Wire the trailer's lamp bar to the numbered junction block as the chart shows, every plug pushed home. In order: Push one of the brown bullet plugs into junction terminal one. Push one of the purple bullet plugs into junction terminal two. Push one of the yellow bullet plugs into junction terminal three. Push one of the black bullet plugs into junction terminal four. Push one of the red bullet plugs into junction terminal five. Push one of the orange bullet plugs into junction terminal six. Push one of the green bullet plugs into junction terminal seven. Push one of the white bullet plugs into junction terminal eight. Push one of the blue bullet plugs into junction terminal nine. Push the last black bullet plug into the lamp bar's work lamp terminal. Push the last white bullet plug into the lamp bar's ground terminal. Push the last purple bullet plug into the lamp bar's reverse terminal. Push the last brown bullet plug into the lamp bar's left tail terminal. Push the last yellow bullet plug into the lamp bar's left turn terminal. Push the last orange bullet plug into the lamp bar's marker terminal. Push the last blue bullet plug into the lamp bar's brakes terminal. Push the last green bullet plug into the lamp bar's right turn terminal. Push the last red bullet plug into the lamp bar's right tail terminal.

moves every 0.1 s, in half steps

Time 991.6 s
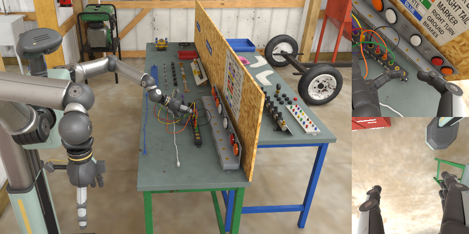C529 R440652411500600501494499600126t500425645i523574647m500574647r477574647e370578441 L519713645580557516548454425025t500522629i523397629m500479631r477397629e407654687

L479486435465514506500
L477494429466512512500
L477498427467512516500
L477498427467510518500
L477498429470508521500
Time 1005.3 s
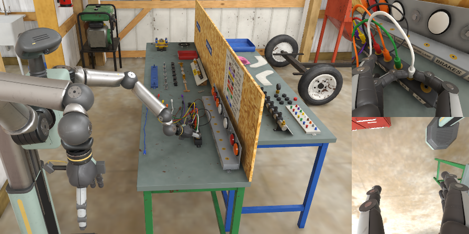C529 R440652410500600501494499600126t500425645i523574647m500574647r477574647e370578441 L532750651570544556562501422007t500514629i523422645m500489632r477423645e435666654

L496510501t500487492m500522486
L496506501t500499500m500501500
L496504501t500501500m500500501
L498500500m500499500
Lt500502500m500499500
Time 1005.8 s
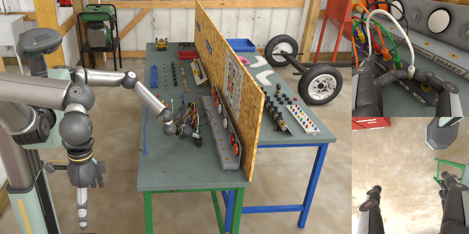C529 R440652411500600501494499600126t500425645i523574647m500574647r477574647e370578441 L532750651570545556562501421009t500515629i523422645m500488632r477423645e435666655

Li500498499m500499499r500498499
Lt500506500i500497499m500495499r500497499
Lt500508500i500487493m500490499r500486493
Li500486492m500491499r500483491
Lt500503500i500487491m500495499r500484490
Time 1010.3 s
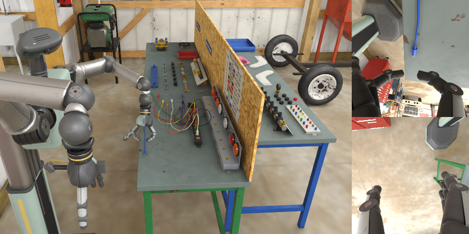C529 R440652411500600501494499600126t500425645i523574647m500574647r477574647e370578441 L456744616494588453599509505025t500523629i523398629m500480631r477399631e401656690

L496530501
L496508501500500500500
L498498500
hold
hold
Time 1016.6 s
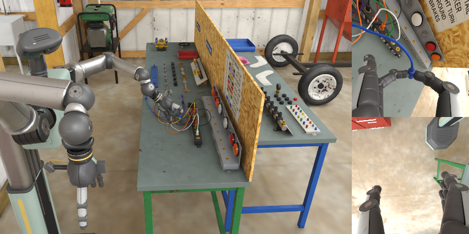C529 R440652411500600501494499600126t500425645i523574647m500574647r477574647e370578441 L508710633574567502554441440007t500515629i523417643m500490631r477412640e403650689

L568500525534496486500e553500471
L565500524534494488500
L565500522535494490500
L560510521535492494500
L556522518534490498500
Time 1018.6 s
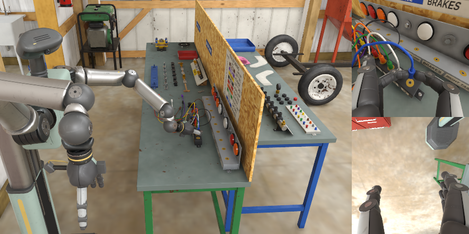C529 R440652411500600501494499600126t500425645i523574647m500574647r477574647e370578441 L533739642570545555562501421007t500515629i523416643m500490631r477414641e437663653

Lr500503501
hold
Lr500505502
Lr500505502
hold
L496506501500500498500
L494520499
L494528499501500498500
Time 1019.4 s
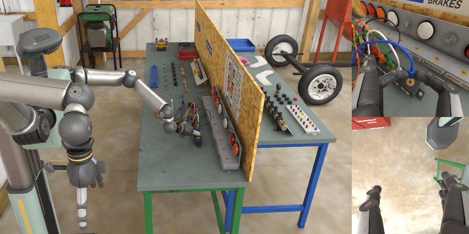C529 R440652411500600501494499600126t500425645i523574647m500574647r477574647e370578441 L533741642570545555562500421007t500515629i523417644m500490631r477421644e437664653

L496526499
L498522499
L498516500
L497514503
L497508503
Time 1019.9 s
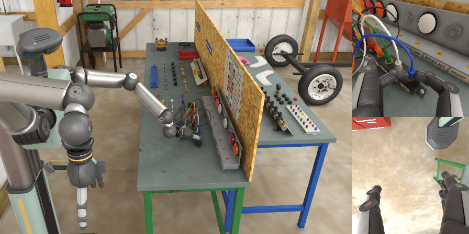C529 R440652411500600501494499600126t500425645i523574647m500574647r477574647e370578441 L533747642571544556562501421007t500515629i523417644m500490631r477421644e437667650

L497506503
L496508501t500487491m500522485r500501501
L496510501t500484489m500525481
L499506502t500482487m500528477
Lt500480485m500530474
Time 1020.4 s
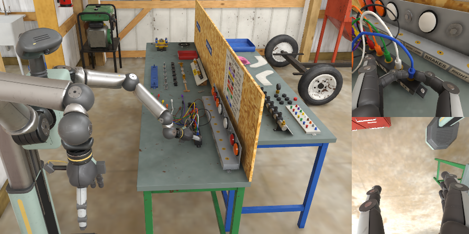C529 R440652410500600501494499600126t500425645i523574647m500574647r477574647e370578441 L533748642571543556562500421007t500515629i523417644m500490631r477422645e438667650

Lt500478483m500533470
Lt500478482m500534468
hold
L497504503
L497506503
L497508503
L497510503
L497512503
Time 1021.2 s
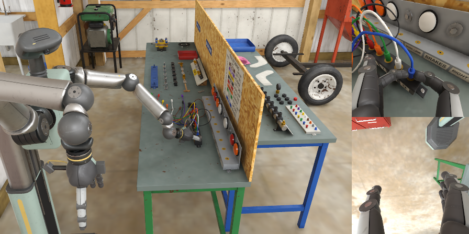C529 R440652410500600501494499600126t500425645i523574647m500574647r477574647e370578441 L533748642571543556562500421007t500515629i523417644m500490631r477422645e438667650

L497514503
hold
L494512501
L494514501
hold
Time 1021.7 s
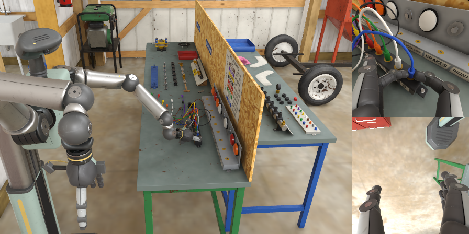C529 R440652410500600501494499600126t500425645i523574647m500574647r477574647e370578441 L533749642571543556562500422007t500515629i523417644m500490631r477422645e438668649

hold
hold
L494516501
hold
L494518501
hold
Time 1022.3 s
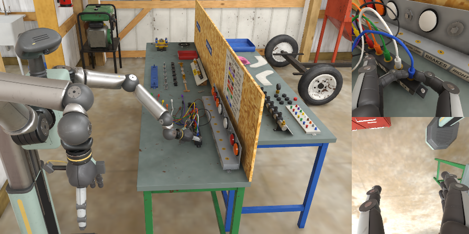C529 R440652410500600501494499600126t500425645i523574647m500574647r477574647e370578441 L533749642571543556562500422007t500515629i523417644m500490631r477422645e438668649

L494516501499502502500
hold
hold
L494512501t500483488i500496497m500528477
L494508501t500494496i500498499m500511494
L494504501t500501500i500499500m500501500
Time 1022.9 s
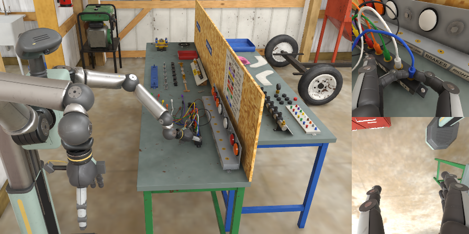C529 R440652411500600501494499600126t500425645i523574647m500574647r477574647e370578441 L533750642571544555562500421007t500515629i523417644m500490631r477422645e438668649

L496502501m500499500
L497500503t500501500
L497494503t500501500m500498500
L499486502498500500500t500503500i500497498m500496500r500495498
L501476504t500506500i500492495m500493500r500489494
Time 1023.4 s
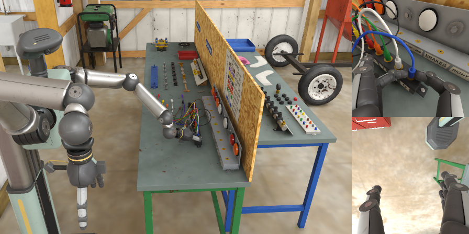C529 R440652411500600501494499600126t500425645i523574647m500574647r477574647e370578441 L533748642571545555561500421013t500518629i523415643m500487631r477420644e437667650

L499472504497500503500t500506500i500487491m500494499r500486492
L499474504497500505500t500502500i500487491r500487492
L499486502t500499500i500491493r500487491
L498494500i500493494r500490492
L498498500r500493494
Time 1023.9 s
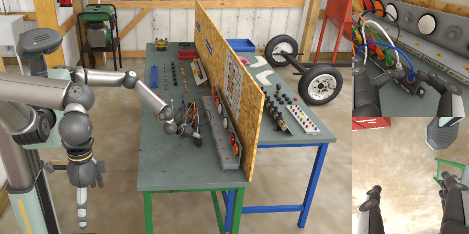C529 R440652411500600501494499600126t500425645i523574647m500574647r477574647e370578441 L533744642570547554561500421020t500520629i523400632m500482631r477401632e437665652

Li500497497r500496496
Lt500498500m500502500
L499498502t500495500m500505500
L500498502i500497497r500499499
Lt500496500m500505500
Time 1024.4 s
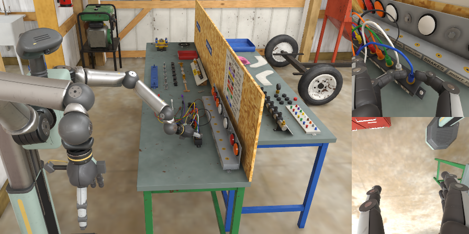C529 R440652411500600501494499600126t500425645i523574647m500574647r477574647e370578441 L533744642570547554561500421012t500516629i523401632m500486631r477398629e437665652

L500498500t500497500
Lt500501500m500501500
Lt500497498i500498498m500507497r500502502
L497500503t500499500i500496496m500501500r500499500
L497502503t500499499i500496496m500502499
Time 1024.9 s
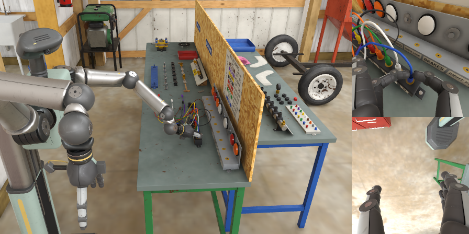C529 R440652411500600501494499600126t500425645i523574647m500574647r477574647e370578441 L533744642570547554561500421005t500514628i523402633m500491629r477398629e437665652

Lt500495497i500498498m500507496r500504503
Lt500499501i500496496m500498501r500501500
L497502503i500496496r500499499
L497504503i500496497
L497508503r500498499
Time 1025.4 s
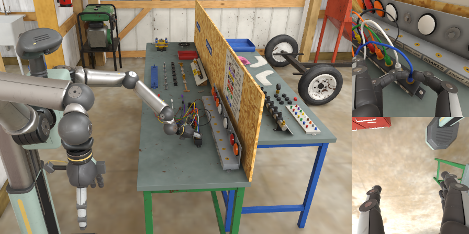C529 R440652410500600501494499600126t500425645i523574647m500574647r477574647e370578441 L533745642570547554561500421005t500513628i523401633m500489630r477397629e437665652

L497512503i500496496
L495518505i500497497
L495522505t500501502
hold
L496522507
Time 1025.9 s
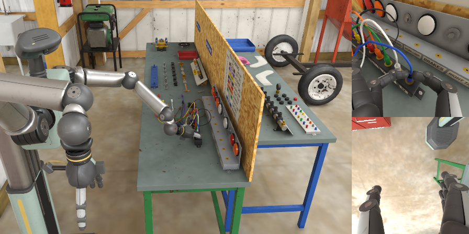C529 R440652410500600501494499600126t500425645i523574647m500574647r477574647e370578441 L534745642570546554562499421005t500512627i523398629m500489630r477397629e437665651

L493518506t500502503
L493514506t500502504
Lt500502504
L495514505500500502500
hold
Lt500503504
Lt500506504m500498500
L495512505t500510504m500494500
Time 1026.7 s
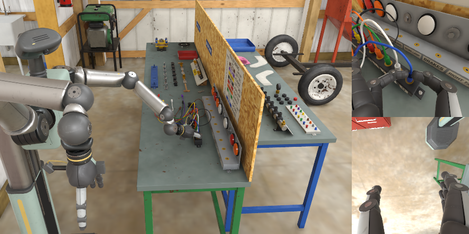C529 R440652410500600501494499600126t500425645i523574647m500574647r477574647e370578441 L534745642570546554562499421005t500512628i523398629m500489630r477397629e437665651

L495508505t500515504m500491500
L499504502t500517504
L500502500t500516504
Lt500505500
Lt500497498
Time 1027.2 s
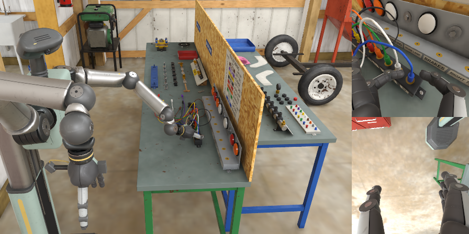C529 R441652411500600501494499600126t500425645i523574647m500574647r477574647e370578441 L534745642569547554562500421030t500528632i523398629m500480631r477397629e437665651

Lt500495497
L497496503t500496498
hold
hold
Lt500499500
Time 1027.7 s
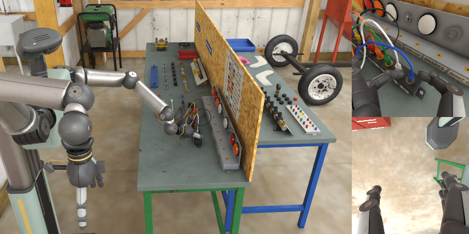C529 R440652411500600501494499600126t500425645i523574647m500574647r477574647e370578441 L534745642570547554562500421026t500523629i523398629m500480631r477397629e437665652

Ri500505498r500505498
Ri500514493r500514493
Ri500523487r500523487
hold
Ri500513491r500513491
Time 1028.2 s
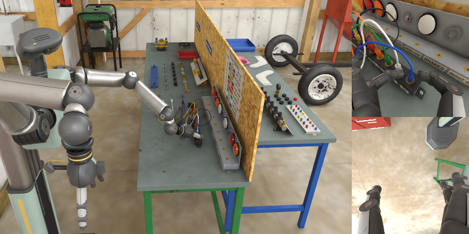C529 R440652411500600501494499600126t500425645i523593636m500574647r477593636e370578441 L534745642570547554562500421025t500523629i523398629m500480631r477397629e437665652

Ri500509493r500509493
hold
hold
Rt500502500i500501499m500499500r500501499 L486472491
Rt500505500m500495500 L471448480
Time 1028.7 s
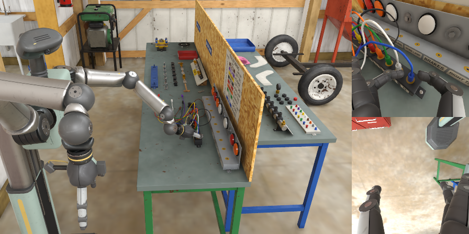C529 R440652411500600501494499600126t500425645i523603629m500573647r477603629e370578441 L533743641569547554562500421025t500523629i523398629m500480631r477397629e437664653

Rt500508500m500492500 L452436472
Rt500510500m500490500 L438436473
Rt500510500m500490500 L440426498
Rt500509500m500489500 L449422526
Rt500507499m500489499 L456436547e466504541
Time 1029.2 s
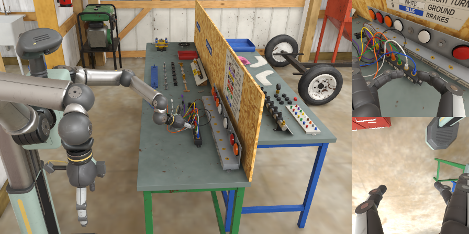C529 R440652410500600501494499600103t500438646i523601631m500559647r477601631e370578441 L519724638570547554561500421025t500523629i523398629m500480631r477397629e431665662

Rt500506499m500489499 L459458551e466502541
Rt500506500m500490500 L462472548e458524541
Rt500507500m500489497 L455470560e433544549
Rt500508500m500489492 L442468577e419528564
Rt500509500m500489488 L435468583e420486570
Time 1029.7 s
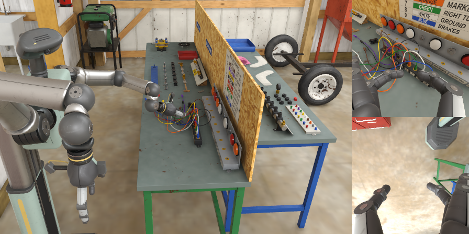C529 R440652411500600501494499600077t500447645i523601631m500541643r477601631e370578441 L507715654569548554561500421025t500523629i523398629m500480631r477397629e415671676

Rt500509498m500490487 L433472584e415458574
Rt500509495m500490492 L434476579e407448569
Rt500509492m500490496 L435476581
Rt500509489m500490499 L437476581
Rt500509487m500494499 L438478578
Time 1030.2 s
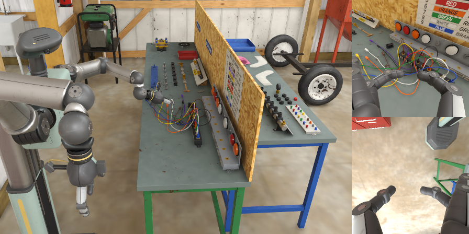C529 R440652411500600501494499600047t500461638i523601631m500526631r477601631e370578441 L490708677569547554562500421025t500523629i523398629m500480631r477397629e389658695

Rt500510491m500495500 L441478573
Rt500508495m500497500 L452480559
Rt500507499m500498500 L469488536
Rt500506500 L487496515
Rt500507501
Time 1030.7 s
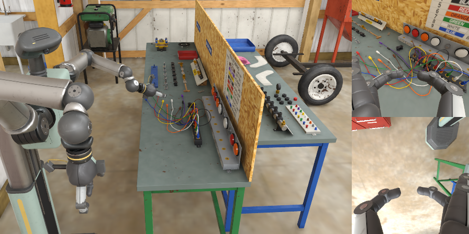C529 R440652411500600501494499600030t500473629i523601631m500521631r477601631e370578441 L480704690569548554562500421025t500523629i523398629m500480631r477397629e369650700

Rt500504499i500501499m500496498r500501499
Rt500499500i500502498m500500499r500502498 L498498499501500498500
Rt500502500
R494498499t500502499i500501499m500496498r500501499
R493498497t500501500i500502498m500501501r500502498
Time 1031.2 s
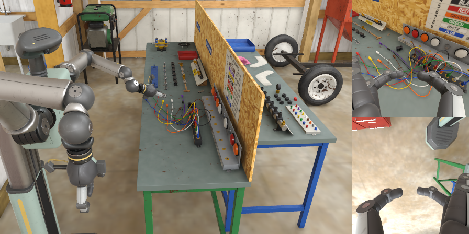C529 R440652411500600501494499600025t500477629i523600631m500519630r477600631e370578441 L480705690570547555562500421025t500523629i523398629m500480631r477397629e368650700

Rt500501500i500503497r500503497
hold
R498500499
Ri500504496r500504496
R496498499
R496498499
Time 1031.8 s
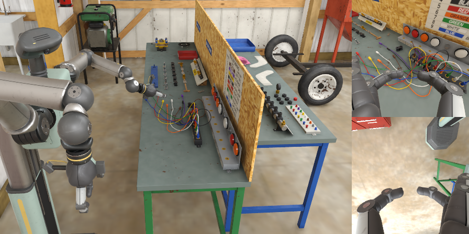C529 R440652410500600501494499600025t500477629i523600631m500520631r477600631e370578441 L480705690570547555562500421025t500523629i523398629m500480631r477397629e368650700

R493502497501498498500
R490508494503496497500
R487514489505494497500
R484518485507494496500
R482524484509492494500e481526472
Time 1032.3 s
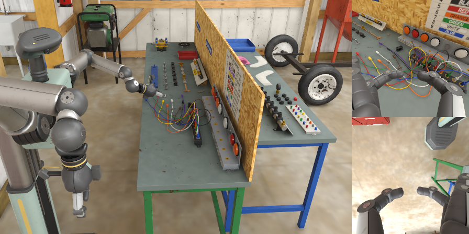C529 R437655408502600505491496599025t500477629i523600631m500520631r477600631e367580438 L480705690570547555562500421025t500523629i523398629m500480631r477397629e368650700

R482530484510488491500e476534467
R482538484510486491500e473538463
R482546486512484491500e474542461
R483554490514480489500e474550459
R488562495515478486500e473558457
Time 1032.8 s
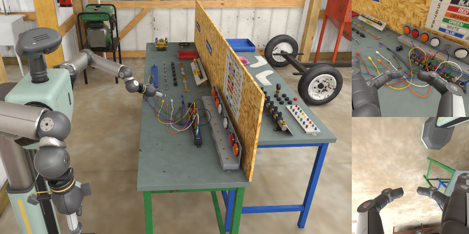C529 R433666405510598517476486596025t500477629i523600631m500520631r477600631e359591428 L480705690570547555562500421025t500523629i523398629m500480631r477397629e368650700

R497568503517476486500e479566454
R503572512517474486500e485572454
R511580522517472484500e492580457
R525584535518468481500e501584459
R536586549518466479500e511594458
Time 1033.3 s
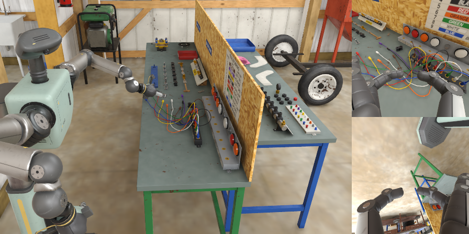C529 R436687410517592536449477583025t500477629i523600631m500520631r477600631e355612416 L480704690570547555562500421025t500523629i523398629m500480631r477397629e369650700

R546584563517464477500e522594464
R555580577517460477500e536596469
R564572590515460478500e554592477
R574564606513458476500e566588484
R577552617511458477500e576578492
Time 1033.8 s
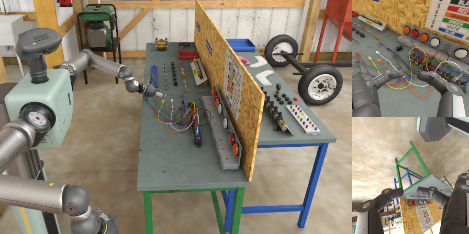C529 R453708432518580557418480554025t500477629i523600631m500520631r477600631e367637408 L480704690570547555562500421025t500523629i523398629m500480631r477397629e369650700

R578542623510462481500e587568502
R577534626509468486500e594560509
R574530631508472490500e599550520
R569522628507478494500e601534528
R561518629504482499500e603526535
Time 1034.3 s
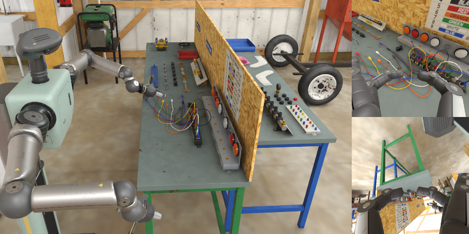C529 R474717467508573568404488525025t500477629i523600631m500520631r477600631e394652412 L480704690570547555562500421025t500523629i523398629m500480631r477397629e368650700

R554518625500488502500e598520541
R548514624499490504500e595510547
R541510622497490505500e591504555
R536506619495490503500e592500560 L498498500
R531504614495490503500e583492565
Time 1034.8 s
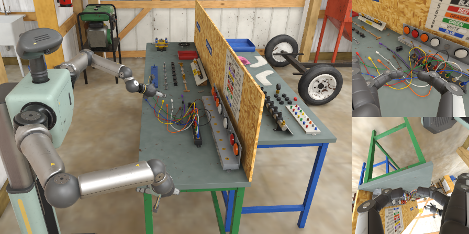C529 R487721501498574567402484515025t500477629i523600631m500520631r477600631e419655426 L480704690570547555562500421025t500523629i523398629m500480631r477397629e368650700

R525502607492492502500e575486565
R521500600490494500500e571486565
R515498591489494498500e560484564
R511498584489494498500e556480565
R510496576489494496500e550476562
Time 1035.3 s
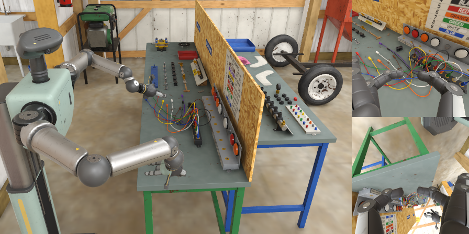C529 R493722528492580560402484509025t500477629i523600631m500520631r477600631e437650443 L480705690570547555562500421025t500523629i523398629m500480631r477397629e368650700

R508496568489494496500e543476562
R506496558491496496500e535478553
R504494552491496496500e531478552
R502496543491496496500e526482547
R502496536493498496500e518482543
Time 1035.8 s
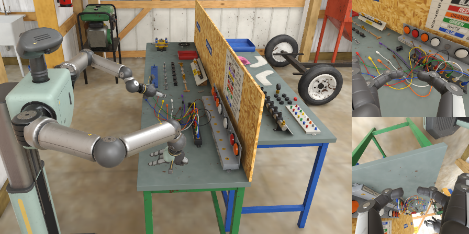C529 R495722544492586551401487506025t500477629i523600631m500520631r477600631e446644457 L480705690569547555562500421025t500523629i523398629m500480631r477397629e368650700

R501498529495498495500e514484532
R499498523495498497500
R500498516
R500496508498500499500
R499498502
